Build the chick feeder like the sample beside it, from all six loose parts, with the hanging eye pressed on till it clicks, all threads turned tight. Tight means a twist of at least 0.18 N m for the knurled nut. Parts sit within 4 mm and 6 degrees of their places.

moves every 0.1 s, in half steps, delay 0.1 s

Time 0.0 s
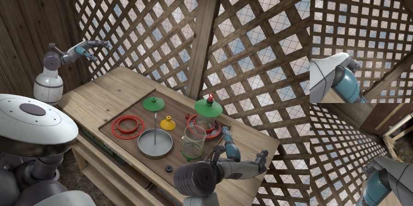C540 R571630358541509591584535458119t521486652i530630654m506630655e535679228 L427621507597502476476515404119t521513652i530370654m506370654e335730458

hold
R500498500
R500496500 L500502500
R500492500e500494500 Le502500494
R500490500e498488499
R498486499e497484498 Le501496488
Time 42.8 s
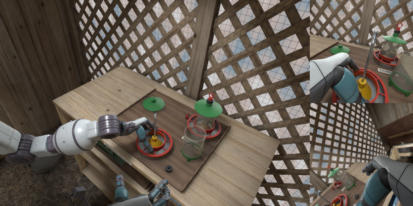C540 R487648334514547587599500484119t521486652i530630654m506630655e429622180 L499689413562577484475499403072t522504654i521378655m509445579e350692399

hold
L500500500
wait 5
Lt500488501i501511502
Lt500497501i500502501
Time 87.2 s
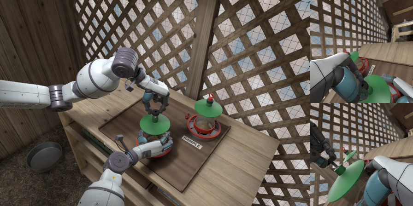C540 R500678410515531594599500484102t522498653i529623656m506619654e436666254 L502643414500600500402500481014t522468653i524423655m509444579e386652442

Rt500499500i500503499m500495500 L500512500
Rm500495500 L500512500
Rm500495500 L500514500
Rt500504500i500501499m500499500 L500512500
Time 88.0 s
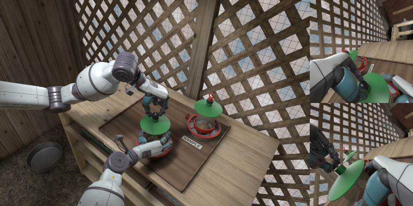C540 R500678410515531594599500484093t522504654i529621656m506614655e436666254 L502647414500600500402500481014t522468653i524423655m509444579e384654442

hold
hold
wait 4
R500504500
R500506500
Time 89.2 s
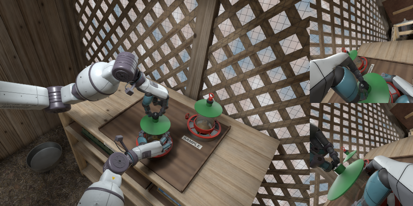C540 R500678410515530594599500484093t523503654i529620657m506613655e435666254 L501647414500600500402500481014t522468653i524423656m509444579e384654442

R502506501
hold
Lt501491498i501509498m500500501
Rt496510500 Lt500501500i500499500m500500502
Lt500505500i500495500m500500503
Lm500500503
Lm500500503
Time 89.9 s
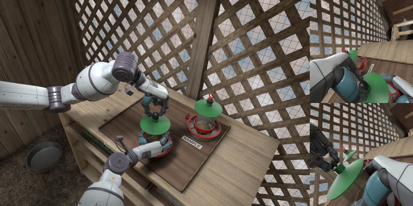C540 R500678410515530594599500484092t524504653i529620657m506613655e435666254 L501647413500600500402500481018t521470653i524420656m509444581e384654442

Lm500500503
hold
Lt500497500i500503500m500500502
Lt501492499i501509499
Rt495510500 Lt501487498i501514497
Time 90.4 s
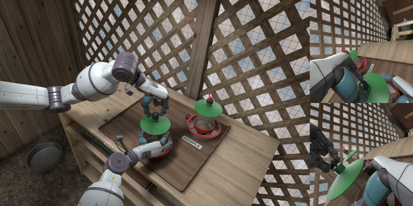C540 R500678410515530594599500484092t524503653i529620657m506613655e435666254 L501647414500600500402500481017t522470653i524420656m509444585e384654442

Lt499487498i502514497m500500501
Lt498489498
Lt497488498i504512497m500500501
Lt497488498i505513497
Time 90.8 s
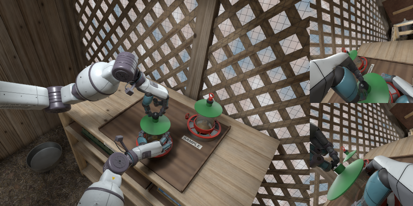C540 R500678410515530594599500484092t523503653i529620657m506613655e435666254 L501647413500600500402500481013t520467653i524423656m509444586e384654442

Lt496487498i506513496
Lt496486498i505514496
Lt497485498i504515496m500500501
Lt498485499i502515497
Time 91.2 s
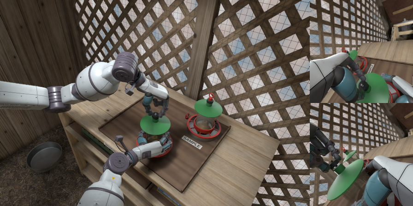C540 R500678410515530594599500484092t523503653i529620657m506613655e435666254 L501647413500600501402500481007t511463653i534426656m509444586e384654442

Rt494510500m500494499 Lt500485499i501515497
Lt495497500i503504500
Lt495500500i503501500
Lt495503500i504498500
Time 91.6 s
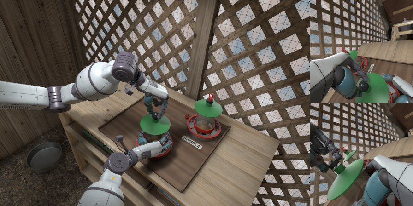C540 R500678410515530594599500484092t522504653i529620657m507613654e435666254 L501647413500600501402500481001t505459653i540431656m509444587e385654442

Lt498504500i502496500
Lt505508500i496492500
Lt513510500i488490500
Lt517509500i483492500
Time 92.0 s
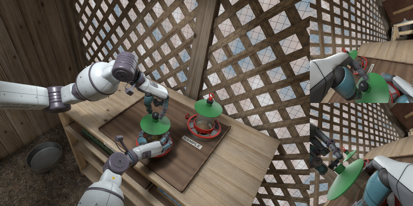C540 R500678410515530594599500484092t522504653i529620657m507613654e435666254 L501647414500600501402500481013t508467653i537423656m509444587e384654442

Lt514504499i487497499
Lt508497499i493504499
Lt504490498i499511498
Lt502487498i500513497
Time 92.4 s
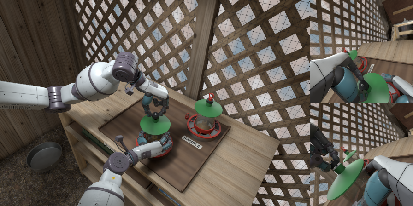C540 R500678410515530594599500484092t522504653i529620657m507613654e435666254 L501647414500600501402500481014t521468652i524422655m509444587e384654442

Lt499489498i502512497
Lt498489498i503512497
Lt497489498i505512497
Lt496488498i505513497
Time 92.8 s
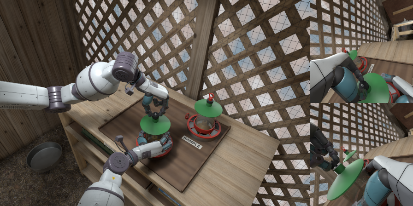C540 R500678410515530594599500484092t522504653i529620657m507613654e435666254 L501647414500600500402500481012t519466653i526423656m509444587e384654442

Lt495487498i505514496
Lt495486499i504514497
Lt496485499i503515497
Lt499485499i502515497
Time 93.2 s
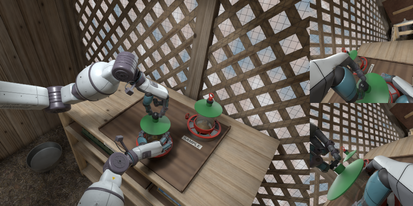C540 R500678410515530594599500484092t522504653i529620657m507613654e435666254 L501647413500600501402500481007t510462653i535427656m509444587e385654442

Lt501486498i500515496
L502506501t496498499i504503499
Rt496510500i500498500m500493500 Lt494502500i504499500
Lt496503500i503497500
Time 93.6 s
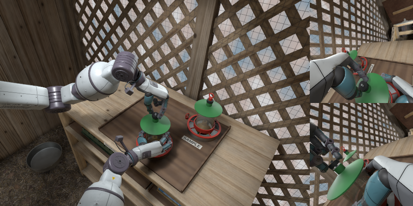C540 R500678410515530594599500484092t522504653i529619657m507613654e435666254 L501647413500600501402500481002t503460653i541430656m509444587e385654442

Lt501506500i498494500
Lt510509500i491491500
Lt517510500i485490500
Lt516508500i485493500
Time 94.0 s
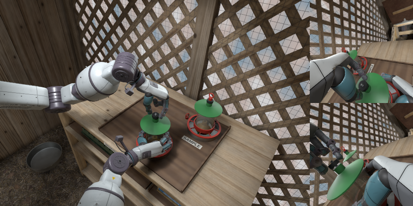C540 R500678410515530594599500484091t522504653i529618657m507613654e435666254 L501647413500600501402500481015t511468653i534421656m509444587e384654442

Lt510500499i490501499
Lt505492499i496509498
Lt503487498i500514497
Lt499488498i502514497
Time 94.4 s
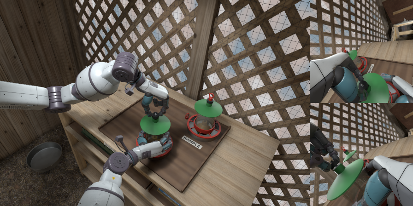C540 R500678410515530594599500484091t522504653i529618657m507613654e435666254 L501647413500600500402500481015t521468653i524421655m509444587e384654442

hold
Lt497488498i504513497
Lt496488498i505513497
Lt495486498i506514497
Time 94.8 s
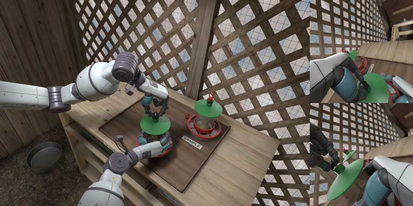C540 R500678410515530594599500484091t522504653i529618657m507613654e435666254 L501647413500600500402500481013t518467653i527422656m509444587e384654442

Rt497511500 Lt495485498i505515496
L502504501t496484498i504516496
Lt498484498i502516496
Lt501485499i501515497
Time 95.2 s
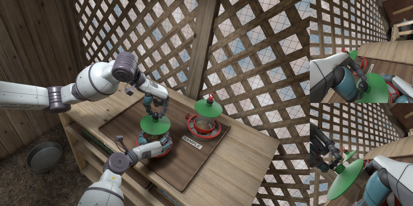C540 R500678410515530594599500484091t522504653i529618657m507613654e435666254 L501647413500600501402500481004t507461653i537428656m509444587e385654442

Lt497498501i503503500
Lt496501501i504500500
Lt495503500i504498500
Lt499505500i501496500
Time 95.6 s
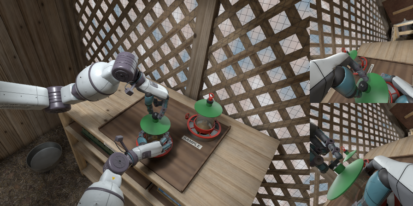C540 R500679410515530594599500484091t522504653i529618657m507613654e435666254 L501647413500600501402500481002t503460654i541430656m509444587e385654442

Lt507508500i494492500
Lt515510500i487490500
Lt518509500i484492500
Lt513504499i488498499
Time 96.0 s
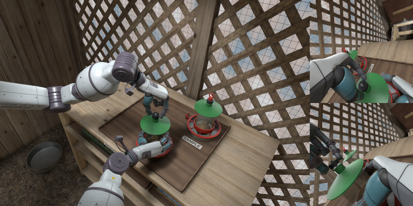C540 R500678410515530594599500484091t522504653i529618657m507613654e435666254 L501647413500600501402500481016t512468654i533421656m509444587e384654442

Lt507495499i494505499
Lt503488498i499512498
Rt498510501 Lt502487498i501513498
Lt498489498i502512497
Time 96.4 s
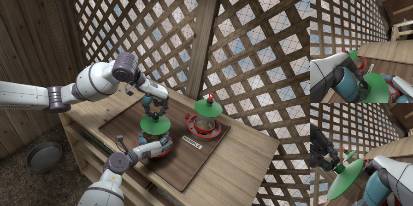C540 R500678410515530594599500484091t522504653i529618657m507613654e435666254 L502647413500600501402500481013t522467653i524422656m509444587e384654442

Lt497489498i503512497
Lt496489498i504512497
Lt495488498i505513497
Lt495486498i505514496
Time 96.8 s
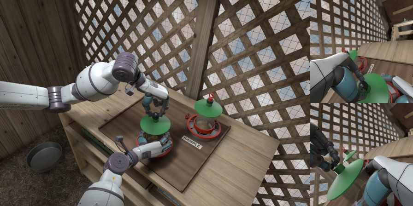C540 R500678410515530594599500484091t522504654i529618657m507613654e435666254 L502647413500600500402500481012t517466653i527423656m509444587e384654442

Lt496485498i505514496
Lt498485498i504515496
Lt499485499i501515497
Li499514497
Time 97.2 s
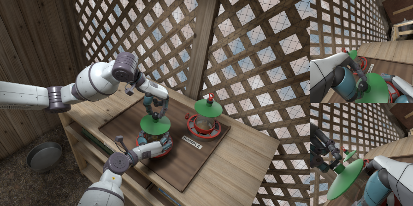C540 R500678410515530594599500484091t522504654i529618657m507613654e435666254 L501647413500600501402500481004t508461653i537429655m509444587e384654442

Lt496499500i503501500
Lt495502500i505498500
Lt497504500i503496500
L502504501t503507500i497493500
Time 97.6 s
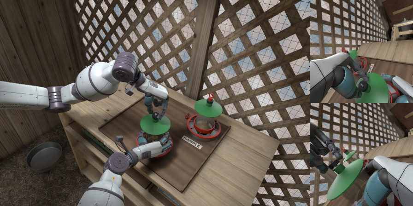C540 R500679410515530594599500484091t523504654i529618657m507613654e435666254 L501647413500600501402500481003t502460653i542430656m509444587e384654442

Lt511510500i489490500
Lt517510500i484491500
Lt515506500i486495500
Lt509498499i492502499
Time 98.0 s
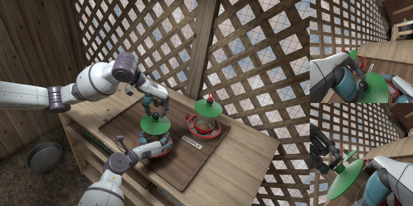C540 R500679410515530594599500484091t523504654i529618657m507613654e435666254 L501647413500600501402500481019t518471653i527419656m509444587e384654442

Lt504491498i497510498
Lt502487498i500514498
Lt499488498i502513497
Lt498489498
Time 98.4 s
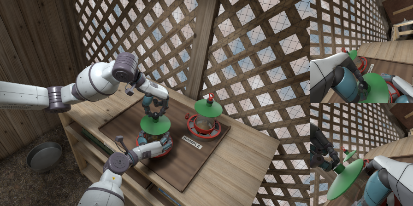C540 R500679410515530594599500484091t523504654i529618657m507613654e435666254 L502647413500600501402500481013t521467653i523423656m509444587e384654442

Lt497489498i504512497
Lt496488498i505513497
Lt495486498i506514497
Lt495485498i506515496
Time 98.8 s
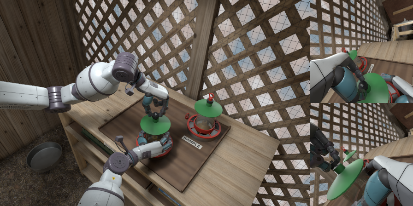C540 R500679410515530594599500484091t523504654i529618657m507613654e435666254 L501647413500600501402500481012t516466653i530424656m509444587e384654442

Lt496484498i504515496
Lt498484498i502516496
Lt500485498
Lt496497500i503503500
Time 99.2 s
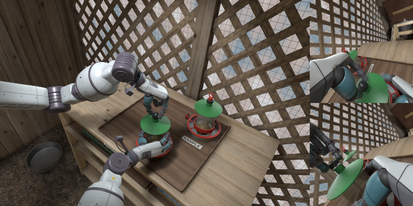C540 R500679410515530594599500484091t523504654i529618657m507613654e435666254 L501647413500600501402500481004t507461653i538429656m509444587e384654442

Lt495501500i504499500
Lt496502500i504498500
Lt501505500i500495500
L502502501t508509500i492491500
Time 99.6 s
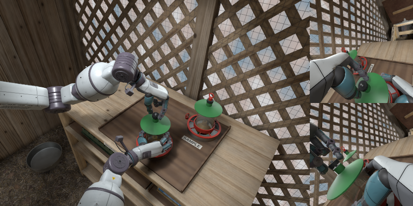C540 R500679410515530594599500484091t523504654i529618657m507613654e435666254 L501647413500600501402500481005t502462653i543428656m509444587e384654442

Lt515510500i485490500
Lt517508500i484493500
Lt512502500i490499500
Lt506494499i496507499
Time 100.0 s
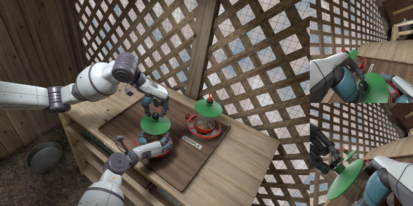C540 R500679410515530594599500484091t523504654i529618657m507613654e435666254 L501647413500600501402500481019t520471653i525419656m509444587e384654442

Lt503487498i500513497
Lt499487498i501514497
Lt498489498i502513497
Lt497489498i503513497
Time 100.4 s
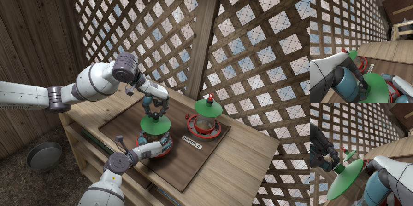C540 R500679410515530594599500484091t523504654i529618657m507613654e435666254 L502647413500600500402500481014t521467653i524422656m509444587e384654442

Lt497488498i505514497
Lt496487498i505514496
Lt496486498i505515496
Lt497485498i504515496
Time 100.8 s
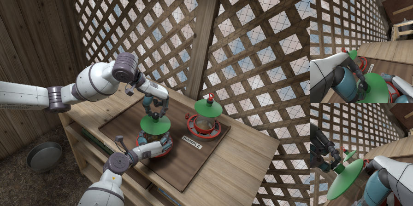C540 R500679410515530594599500484091t523504654i529618657m507613654e435666254 L501647413500600500402500481010t513465653i532424656m509444587e384654442

Lt498485498i503515496
Lt500485499i501515497
Lt496497500i503504500
Lt496500500i504500500
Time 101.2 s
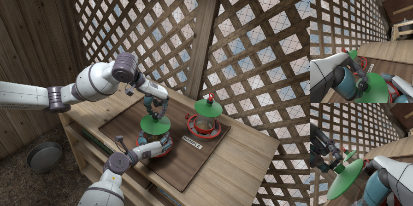C540 R500679410515530594599500484091t523504654i529618657m507613654e435666254 L501647413500600501402500481001t505459653i540431656m509444587e384654442

Lt495502500i504498500
Lt498504500i502496499
L502502501t504508500i495493500
Lt513510500i488490500
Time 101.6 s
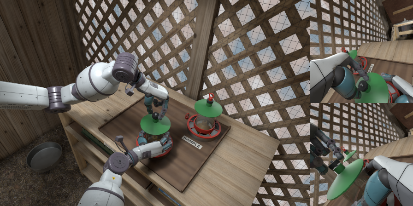C540 R500679410515530594599500484091t523504654i529618657m507613654e435666254 L501647413500600501402500481008t503463653i541427655m509444587e384654442

Lt517509500i483491500
Lt514504500i487496500
Lt508497499i493504499
Lt504490498i499511498
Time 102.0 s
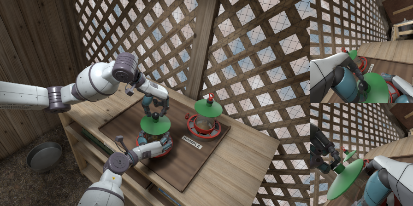C540 R500679410515530594599500484091t523504654i529618657m507613654e435666254 L501647413500600501402500481019t520471653i525419656m509444587e384654442

Lt502487498i500514498
Lt499489498i502513497
Lt498489498i503512497
Lt497489498i505512497
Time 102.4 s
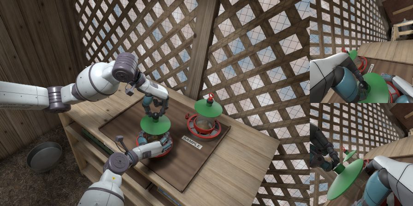C540 R500679410515530594599500484091t523504654i529618657m507613654e435666254 L502647413500600501402500481013t521467653i524423656m509444587e384654442

Lt496488498i505513496
Rt499510500m498493500 Lt495487498i505514496
Lt496486498i505514496
Lt497485499i504515497
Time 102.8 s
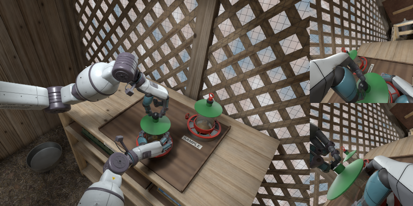C540 R500678410515530594599500484091t523504654i529618657m506613654e435666254 L501647413500600501402500481009t512464653i533426656m509444587e384654442

Lt499485499i502515497
Lt501486499i499514497
Lt496498500i503502500
Lt495501500i504499500
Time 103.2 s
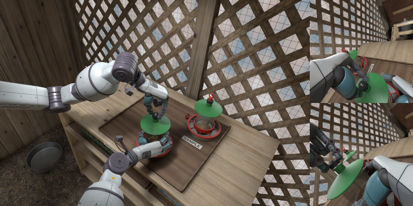C540 R500678410515530594599499484091t523504653i529618657m506614654e435666254 L501647413500600501402500481001t505459653i540431656m509444587e384654442

Lt496503500i503497500
Lt502506500i498494500
Lt510510500i491490500
Lt517510500i485490500
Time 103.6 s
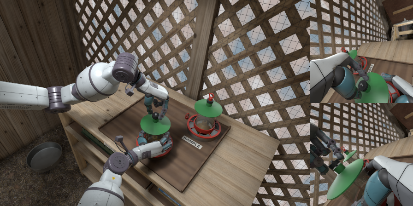C540 R500679410515530594599499484091t523504653i529618657m506614654e435667254 L501648413500600500402500481008t503463653i541427656m509444587e384654442

Rt497510500m500492500 Lt516508500i485493500
Lt510500499i490501499
Lt505492498i497509498
Lt502487498i500514497
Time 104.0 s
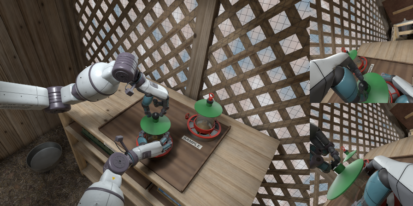C540 R500679410515530594599499484091t523504653i529618657m506613654e435666254 L501647413500600500402500481018t521470653i524420655m509444587e384654442

Lt499488498i501514497
Lt498489498i502513497
Lt497488498i504513497
Lt496488498i505513497
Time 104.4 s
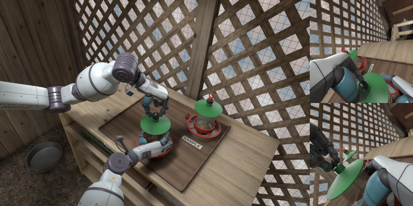C540 R500679410515530594599500484091t523504653i529618657m506613654e435666254 L502647413500600500402500481013t520467653i525422656m509444587e384654442

Lt495486498i505514496
Lt495485498i505515496
L502504501t496484498i505516496
Lt498484498i503516496
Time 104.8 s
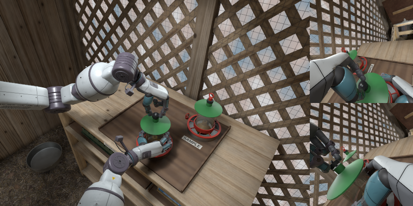C540 R500679410515530594599500484091t523504653i529618657m506613655e435666254 L501647413500600500402500481008t510464653i535426656m509444587e384654442

Lt500485499i500515497
Lt497497500i503503500
Lt496500500i504500500
Lt495502500i504498500
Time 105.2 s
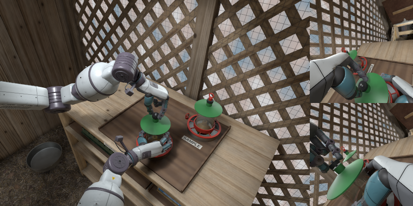C540 R500679410515530594599500484091t523504653i529618657m506613655e435667254 L501647413500600501402500481002t504460653i541430656m509444587e384654442

Lt499504500i501496500
Lt507508500i494492500
Rt496510500m500492500 Lt514510500i486491500
Lt517509500i484492500
